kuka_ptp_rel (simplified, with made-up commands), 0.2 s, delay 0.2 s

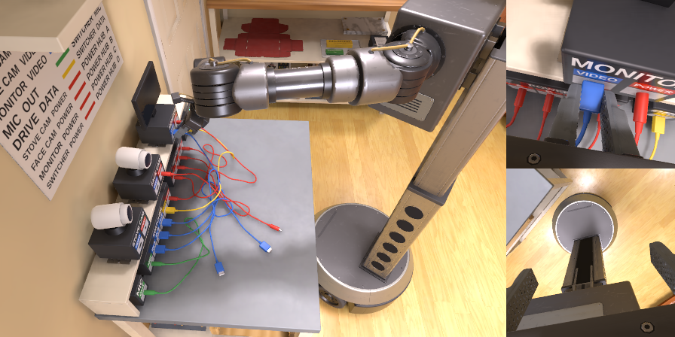R joints 141 23 -80 131 -74 54 -149, 291 -121 513, 0 0 -100, 0 -100 0, 110. L joints 91 47 -116 97 -59 -42 -10, 617 439 148, 53 36 -77, 55 -83 0, 20. Torso joints 890. Base. Camera -53 916 924, 39 -50 -78, -80 -60 -1

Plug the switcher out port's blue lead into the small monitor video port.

R: PTP_REL {A1 0.11, A2 0.25, A3 0.33, A4 0.44, A5 0.21, A6 0.18, A7 0.50}
L: PTP_REL {A1 0.02, A2 0.10, A3 0.12, A4 1.63, A5 -1.25, A6 -0.97, A7 1.69}
L: GRIP(0.0)
